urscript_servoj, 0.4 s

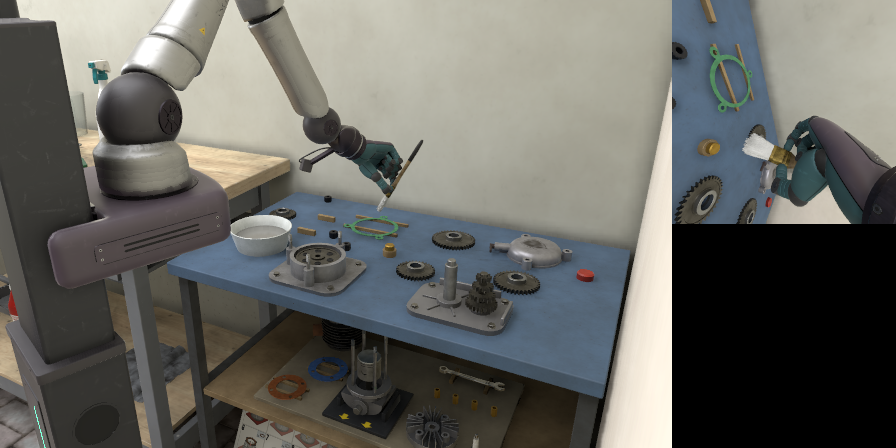R joints -26 51 -17 107 -154 27 125, 623 29 157, 35 -58 -73, 86 51 0, 11, tips 17 28 107, 18 64 108, 6 45 63, -10 43 56, -22 42 51. Torso joints 795. Base. Camera -256 -797 572, 60 70 -38, 76 -65 -1
servoj([-0.4463, 0.8822, -0.3025, 1.8697, -2.6810, 0.4748, 2.1891])
rq_move(226)
set_thumb([0.017, 0.028, 0.107])
set_index([0.018, 0.064, 0.108])
set_middle([0.006, 0.045, 0.063])
set_ring([-0.010, 0.043, 0.056])
set_little([-0.022, 0.042, 0.051])
set_torso([0.795])
set_base([0.000, 0.000, 0.0000])

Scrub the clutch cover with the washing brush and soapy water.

servoj([-0.1677, 0.9733, -0.2077, 1.6256, -2.7059, 0.4055, 2.0319])
rq_move(255)
set_thumb([0.017, 0.036, 0.103])
set_index([0.020, 0.054, 0.103])
set_little([-0.022, 0.042, 0.052])
set_torso([0.796])
